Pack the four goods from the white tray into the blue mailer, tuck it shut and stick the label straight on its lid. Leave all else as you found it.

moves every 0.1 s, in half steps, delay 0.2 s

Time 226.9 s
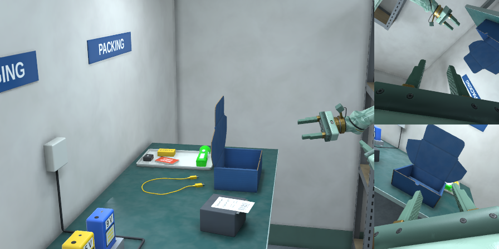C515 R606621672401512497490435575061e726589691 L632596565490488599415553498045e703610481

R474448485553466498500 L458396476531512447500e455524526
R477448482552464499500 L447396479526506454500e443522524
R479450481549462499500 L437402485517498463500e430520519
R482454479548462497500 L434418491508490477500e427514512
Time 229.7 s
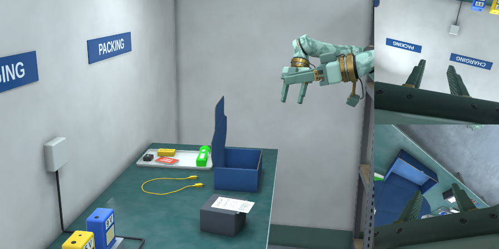C515 R596594667476591467574495433061e680558702 L564551536412526539459495409045e636553448

R501498502507486500500 L506526495440520497500
L508524497442524498500
L508522497443526497500
R502498499 L509520498443528497500
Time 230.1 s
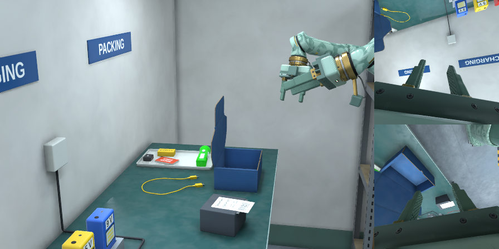C515 R596593668481593470584500446061e676557700 L565557535417544534448459425045e633551449

L509520498446532497500
L510518497446534497500
L510516497448536496500
L512516499450538497500
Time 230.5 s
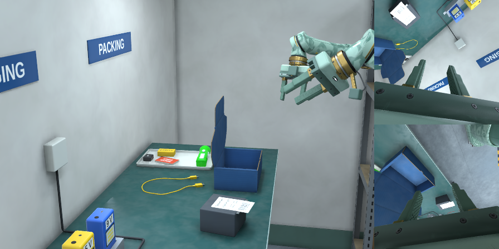C515 R596593668481593470584500446061e676557700 L567562535425558531434437460045e630550451

L510516500454542494500
L512514499455544493500
L512512499461544491500
L510510500467540492500
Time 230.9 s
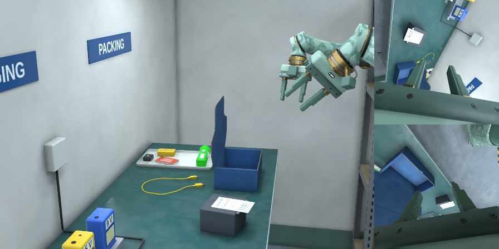C515 R596593668481593470584500446061e676557700 L569565535434569529427432498045e628548453

L507508500476532491500
L506506501484524492500e494490505
L504502499
hold
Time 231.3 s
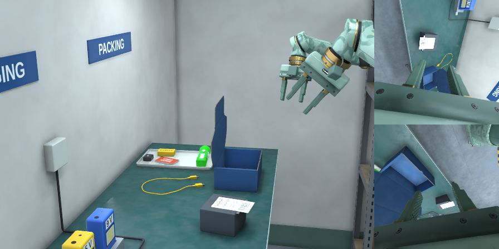C515 R596593668481593470584500446061e676557700 L571567535448581528428441537045e625547456

L502498499500500500500
hold
L500500500
B502497502
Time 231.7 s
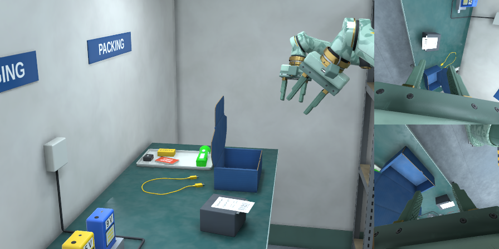C515 R596593668481593470584500446061e676557700 L571568534450582528429443540045e625546456

B504491505
B508483510
B512475514
B516468519
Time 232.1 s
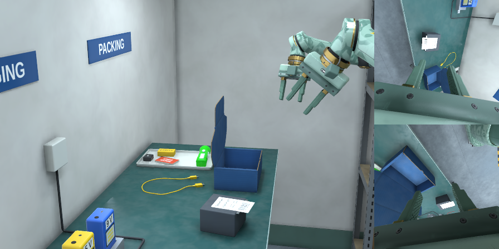C515 R595593668481594470584500446061e675557702 L571568535450582528428443539045e625546457

B519461523
B522456526
B524451528
B527446531
